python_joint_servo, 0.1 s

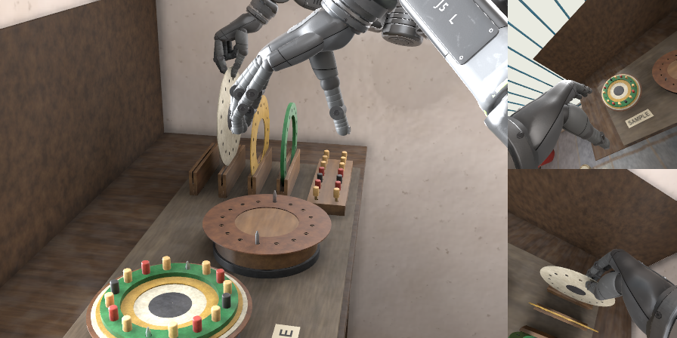R joints 72 49 -52 69 71 -68 20, 628 -359 285, 0 23 -97, 100 -5 -1, 0, tips 15 40 123, 23 51 125, 7 50 124, -10 40 62, -20 39 56. L joints 71 70 -38 121 75 -95 40, 414 317 395, 0 0 -100, -100 5 0, 96, tips 15 12 123, 21 -106 124, 4 -106 125, -13 -107 122, -28 -104 102. Torso joints 333. Base. Camera 347 998 620, 15 -91 -39, -99 -16 0
right.servo_j([1.259, 0.857, -0.910, 1.209, 1.231, -1.192, 0.355])
right.gripper.move(0.000)
right.move_thumb(0.015, 0.040, 0.123)
right.move_index(0.023, 0.051, 0.125)
right.move_middle(0.007, 0.050, 0.124)
right.move_ring(-0.010, 0.040, 0.062)
right.move_little(-0.020, 0.039, 0.056)
left.servo_j([1.239, 1.219, -0.658, 2.117, 1.318, -1.658, 0.700])
left.gripper.move(0.096)
left.move_thumb(0.015, 0.012, 0.123)
left.move_index(0.021, -0.106, 0.124)
left.move_middle(0.004, -0.106, 0.125)
left.move_ring(-0.013, -0.107, 0.122)
left.move_little(-0.028, -0.104, 0.102)
torso.move(0.333)
base.move(0.000, 0.000, 0.000)

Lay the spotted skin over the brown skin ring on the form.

right.servo_j([1.326, 0.793, -0.949, 1.263, 1.182, -1.261, 0.460])
right.move_thumb(0.020, 0.071, 0.106)
right.move_index(0.019, 0.034, 0.117)
right.move_middle(0.004, 0.036, 0.115)
right.move_ring(-0.010, 0.040, 0.060)
right.move_little(-0.020, 0.039, 0.054)
left.servo_j([1.238, 1.219, -0.658, 2.116, 1.317, -1.657, 0.699])
